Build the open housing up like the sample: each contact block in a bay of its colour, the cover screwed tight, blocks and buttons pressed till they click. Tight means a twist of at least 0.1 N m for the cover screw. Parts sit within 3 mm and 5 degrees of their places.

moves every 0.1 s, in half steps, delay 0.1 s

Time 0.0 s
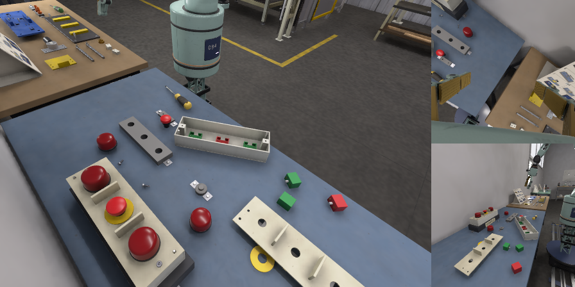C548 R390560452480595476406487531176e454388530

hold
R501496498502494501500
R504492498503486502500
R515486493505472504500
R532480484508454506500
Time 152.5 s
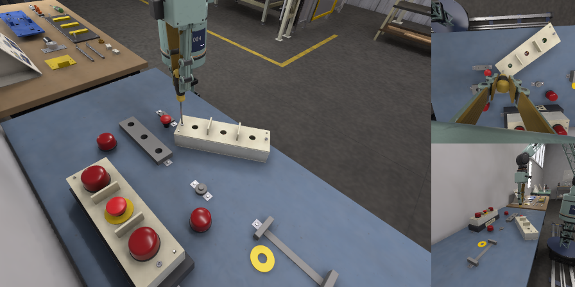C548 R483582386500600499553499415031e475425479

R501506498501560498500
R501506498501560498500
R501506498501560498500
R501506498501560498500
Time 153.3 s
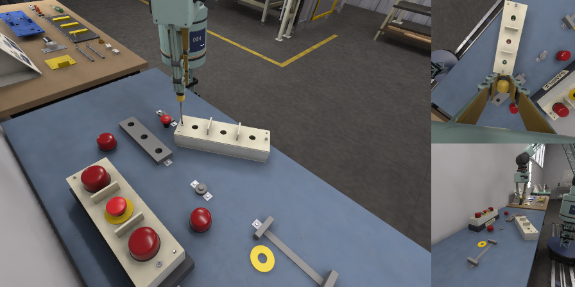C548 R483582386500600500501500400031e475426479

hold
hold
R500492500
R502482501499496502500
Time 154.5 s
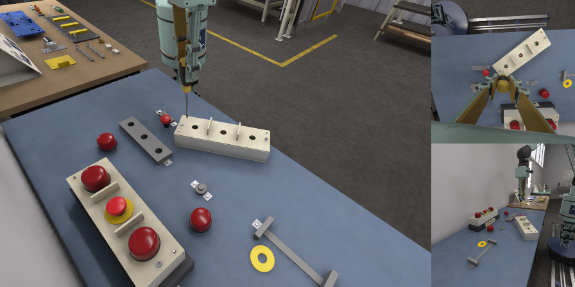C548 R489572385500600498563499422031e477422484

R536484494499432502500
R538486493500432500500
R540488492500430500500
R543488492499430502500
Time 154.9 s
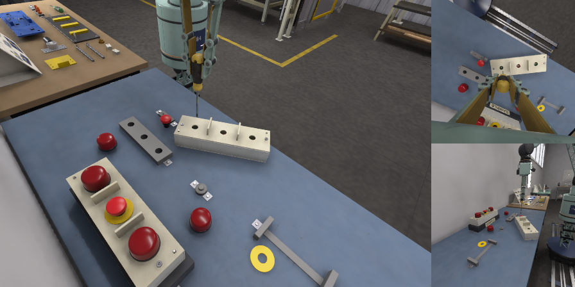C548 R498568383500600497596499471031e482421484

R543490492499432502500
R542492493499432502500
R543494492497430500500
R546494491497430500500
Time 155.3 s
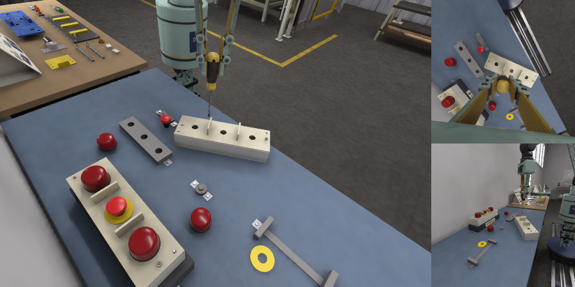C548 R506567381500600497598501518031e486422484

R546496491499430502500
R546496491499430502500
R546496491499432502500
R545496493499432502500
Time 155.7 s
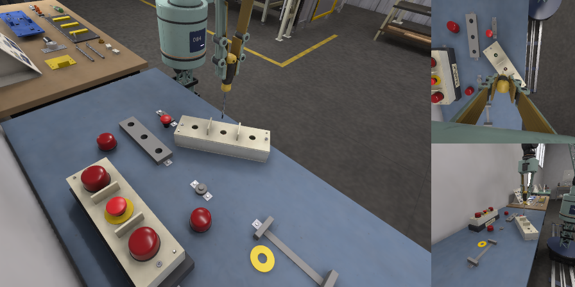C548 R516566379500600496575502566031e491424483

R548500493497430500500
R545502493497430500500
R545502493499432502500
R546502491499432502500
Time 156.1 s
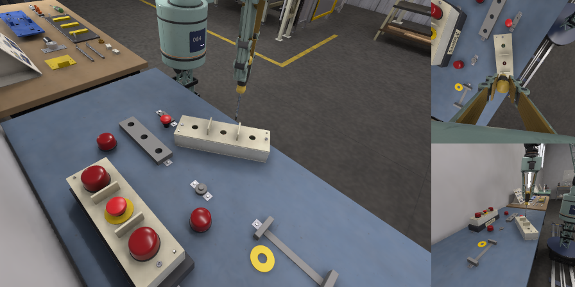C548 R526565378501600496531504595031e496426482

R544504490499432502500
R543504492499430502500
R545506493499430502500
R542508493497430500500
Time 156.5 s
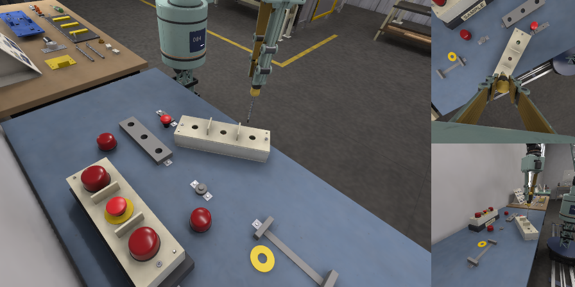C548 R537566376501600496472504596031e503431480

R540510492497430500500
R539510494499432502500
R538512493499432502500
R534516495500430503500
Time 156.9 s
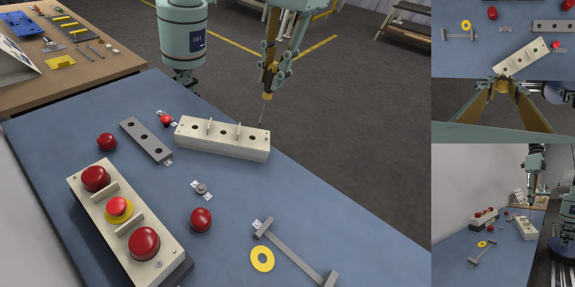C548 R546568374501600496427503569031e508435478

R531518495500430503500
R529520494500432500500
R522524496502432501500
R515524496502436501500
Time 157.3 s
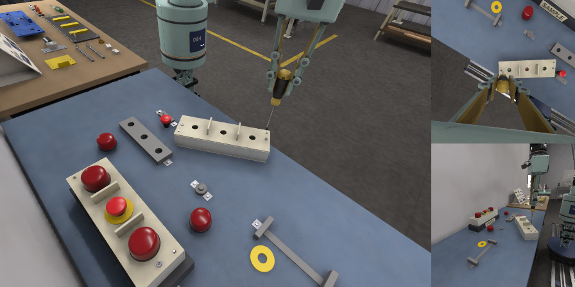C548 R552573373501600498402501522031e512440475

R511526498502450501500
R503526500502466501500
R500518500501482498500
R500508500
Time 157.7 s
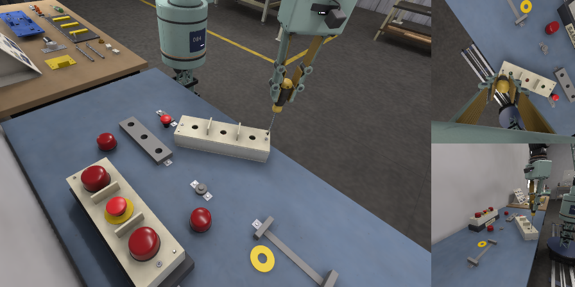C548 R554578373500600499401500488031e514444472

R500502500500500500500
hold
R500500500
hold
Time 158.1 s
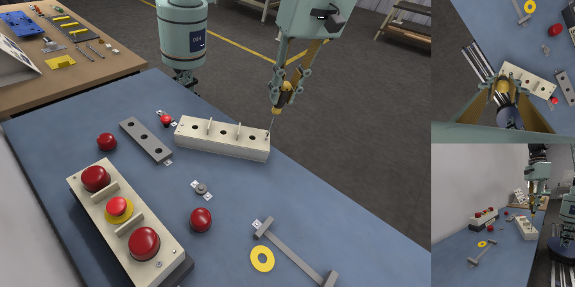C548 R554579373500600499401500487031e514444472

hold
R498502499
R500504497
R500508497
R500508500
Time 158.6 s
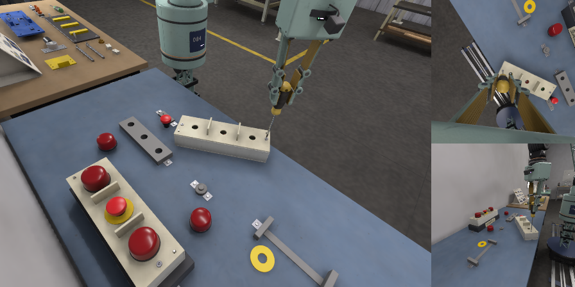C548 R554580372500600500401500487031e514445471

R500510500
R500508500
hold
hold
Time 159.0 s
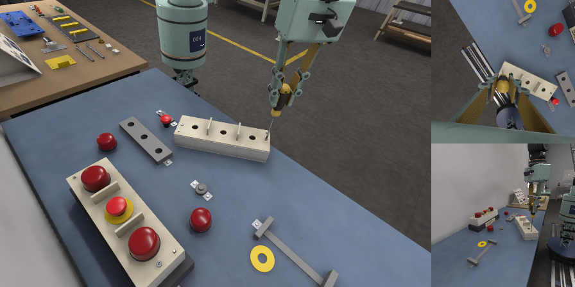C548 R554581372500600499401500487031e514445471

hold
R500506500502534501500
R498506499502568501500
R497506500502580501500
